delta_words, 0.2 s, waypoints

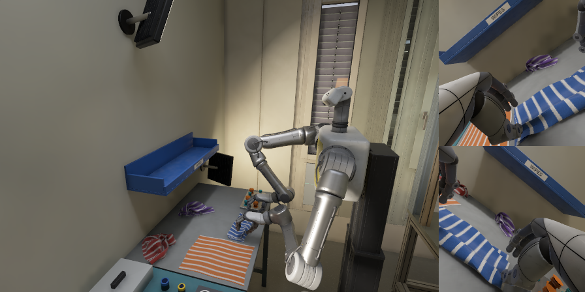R 193 775 1291, -44 89 14, -84 -46 29, 33, tips 15 26 134, 25 75 135, 6 75 136, -11 75 131. L 120 775 1111, -43 89 15, 85 46 -28, 32, tips 15 -26 134, 25 -75 136, 7 -75 135, -11 -75 131. Base. Camera 831, 0 28 96, 100 1 0

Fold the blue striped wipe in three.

R left 9 up 11 away 11 tipnear 2 tipright 7 open 1t500500500r500500500 L left 11 up 12 near 1 tipnear 2 tipright 6 close 1t500500500i500500500 B500500500
